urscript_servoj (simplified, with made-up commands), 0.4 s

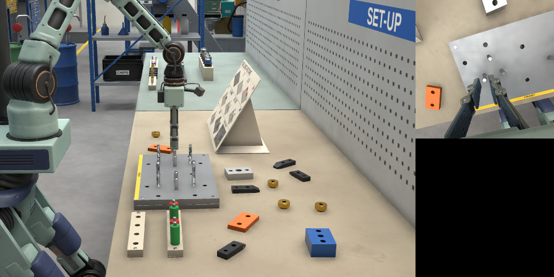R joints -60 33 -44 116 33 44 -4, 418 179 96, 0 0 -100, 1 -100 0, 22. Torso joints 347. Base. Camera 417 -1542 630, 6 95 -29, 100 -6 1
servoj([-1.0548, 0.5748, -0.7601, 2.0311, 0.5705, 0.7625, -0.0628])
rq_move(215)
set_torso([0.347])
set_base([0.000, 0.000, 0.0000])

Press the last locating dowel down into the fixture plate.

servoj([-1.0561, 0.5729, -0.7620, 2.0315, 0.5679, 0.7641, -0.0613])
rq_move(255)
set_base([0.000, 0.000, -0.0001])
